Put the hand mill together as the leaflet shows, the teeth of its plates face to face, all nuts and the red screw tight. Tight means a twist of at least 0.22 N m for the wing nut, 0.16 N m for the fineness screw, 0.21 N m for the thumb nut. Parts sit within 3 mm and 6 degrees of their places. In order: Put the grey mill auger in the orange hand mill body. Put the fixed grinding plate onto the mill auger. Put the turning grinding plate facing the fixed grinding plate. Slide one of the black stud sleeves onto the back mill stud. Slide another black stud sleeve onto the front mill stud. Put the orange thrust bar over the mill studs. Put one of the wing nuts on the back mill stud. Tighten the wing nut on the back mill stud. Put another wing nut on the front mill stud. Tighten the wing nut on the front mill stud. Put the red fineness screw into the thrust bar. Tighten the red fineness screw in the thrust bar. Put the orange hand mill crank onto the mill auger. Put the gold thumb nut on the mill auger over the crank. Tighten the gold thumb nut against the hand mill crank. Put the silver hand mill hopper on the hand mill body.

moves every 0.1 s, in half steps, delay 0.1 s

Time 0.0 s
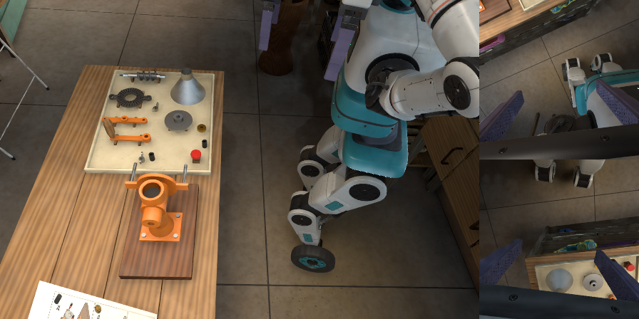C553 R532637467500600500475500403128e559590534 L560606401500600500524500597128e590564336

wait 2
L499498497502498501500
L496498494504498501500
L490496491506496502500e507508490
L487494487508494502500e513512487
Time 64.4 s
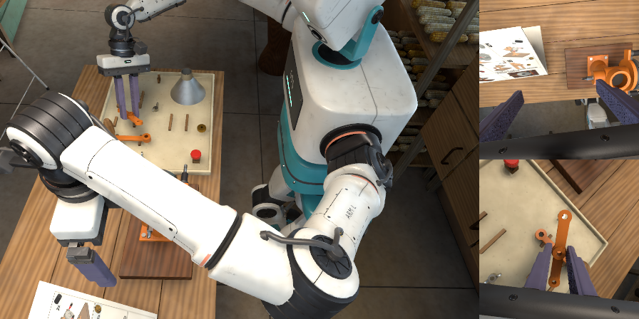C553 R436679416501588452417474450026e495610493 L462630304500600500493500600128e528585277

R552474429455572439500e523522539
R552474429454566433500e519526531
R552476429454560426500e515534524
R551478428456554423500
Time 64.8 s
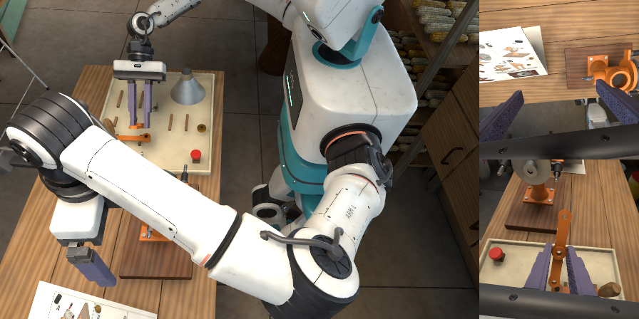C553 R448673401502566425401510506026e500615502 L462630304500600500493500600128e528585276

R550480430457546419500
R550480430456538414500
R547482431456530410500
R541482431456524410500
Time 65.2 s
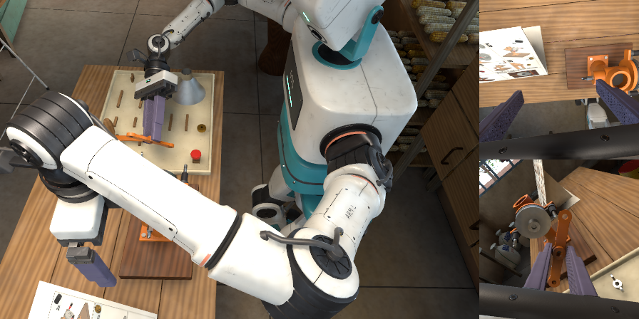C553 R459668385503535407433570525026e503625505 L462630304500600500493500600128e528585277

R534486433460516416500
R525490441465510426500e500574468
R513494466479504455500e500544479
R503498490492502485500e500512494
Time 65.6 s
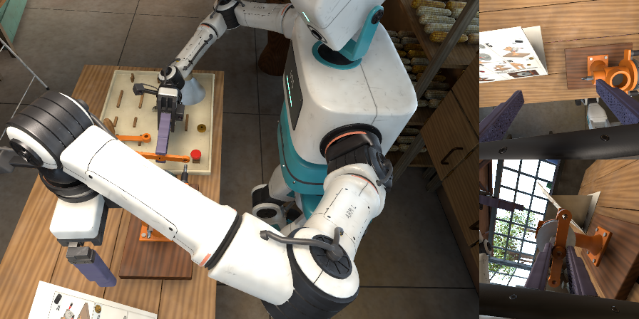C553 R466665371502504400493600503026e503642500 L462630304500600500493500600128e528585277

hold
hold
R502500494
R502500488
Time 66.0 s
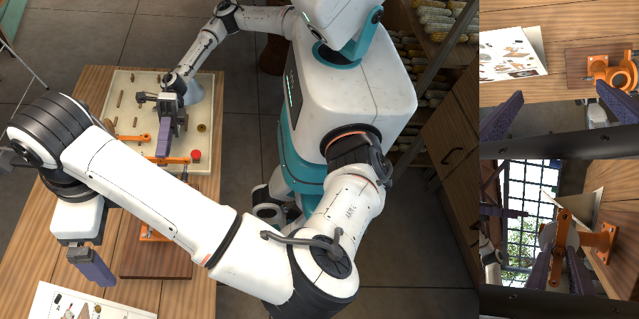C553 R467665369502500400500600500026e503644499 L462630304500600500493500600128e528585277

R502498486
R500498487
R500500487
R501500484
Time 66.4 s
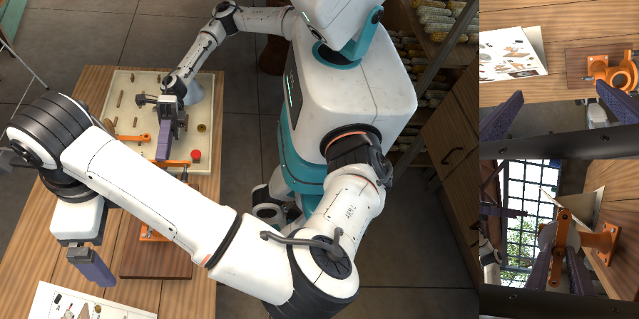C553 R467664367502500400500600500026e502644497 L462630304500600500493500600128e528585277

R501500477
R500500475
R500500479
R502500486
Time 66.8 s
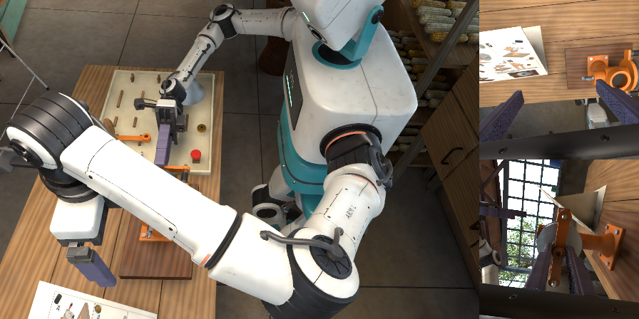C553 R467664362502500400500600500026e500646494 L462630304500600500493500600128e528585277

hold
R501500496
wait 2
R501500496500500500515
R501500496500500500513
hold
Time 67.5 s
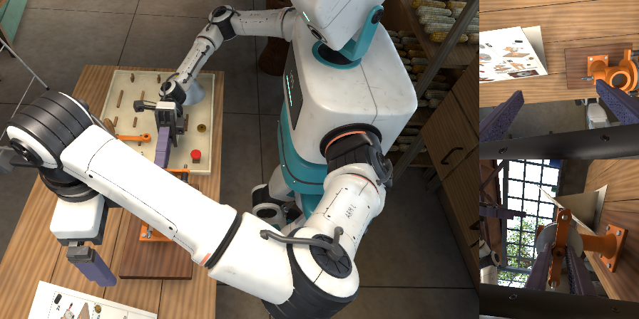C553 R467664361502500400500600500026e500646493 L462630304500600500493500600128e528585277

hold
hold
hold
R500502515
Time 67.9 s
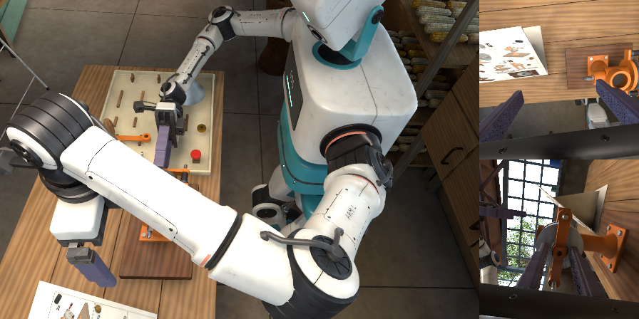C553 R467664360502500400500600500039e499646492 L462630304500600500493500600128e528585277

R498502539502500501500
R494504570515498511500
R489508593533496528503
R481512603545492538500
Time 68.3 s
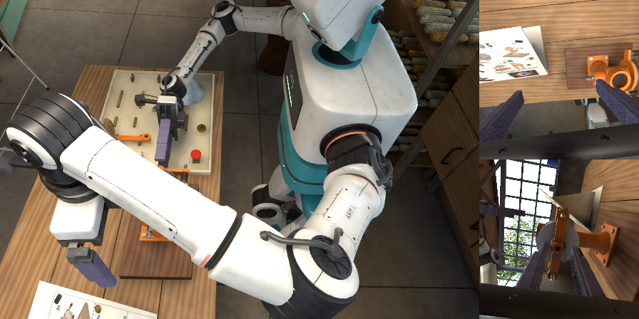C553 R467665369502505400496600505039e502641499 L462630304500600500493500600128e528585277

R476516606550490539500
R474518605554486541497
R472520607555482539500
R470524606553478536493e513410500
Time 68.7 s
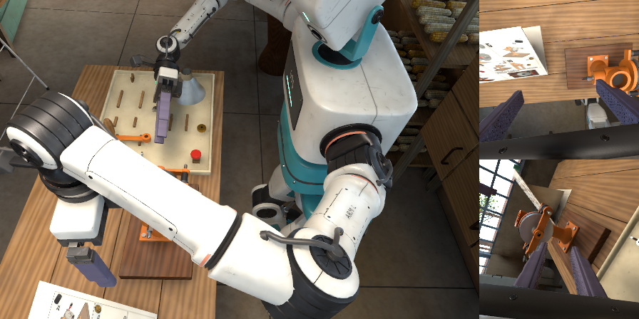C553 R462668391502540409467586538042e506617509 L462630304500600500493500600128e528585277

R468526605554474534500
R470526606555470530493
R470526606556468529500
R469528603555466526500e493470481
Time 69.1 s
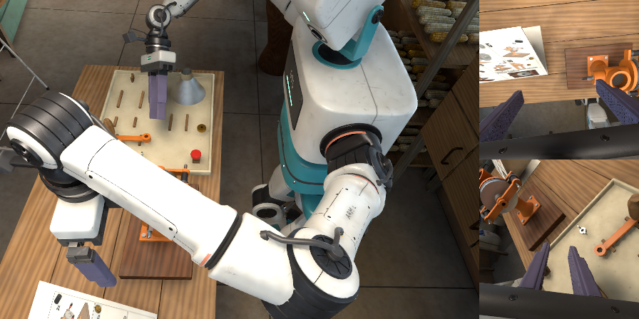C553 R456674415502573432439555557033e508601508 L462630304500600500493500600128e528585277

R470530600556464522500e486486479
R471534596555462518500e479490472
R473540590555460513500e476488465
R477548577551462510500e470500463
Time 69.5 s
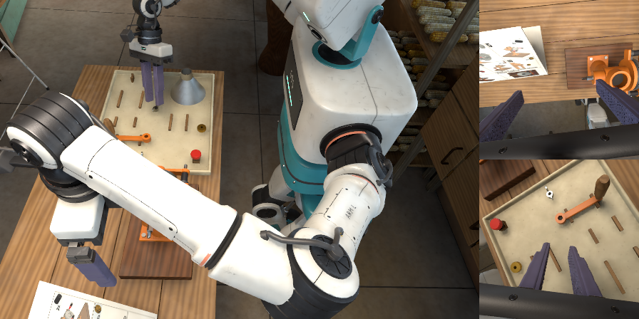C553 R449680436501594466417520552033e506597504 L462630304500600500493500600128e528585277

R482556555546466507500e467510460
R490548532534476505500
R496524513
R499504504504498501500
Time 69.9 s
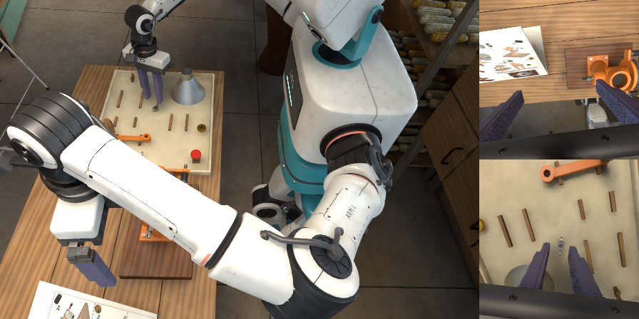C553 R446691449500600498406501534033e500598496 L462630304500600500493500600128e528585277

hold
hold
R501522498e496516501
R500542500e492534504
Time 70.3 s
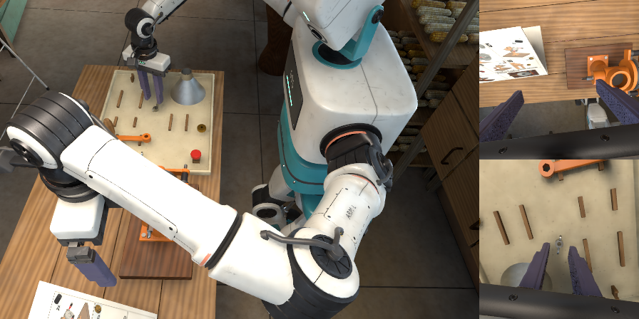C553 R446691450500600500406500533033e500598496 L462630304500600500493500600128e528585277

R499546502e492534504
R500536500
R500526500
R500518500
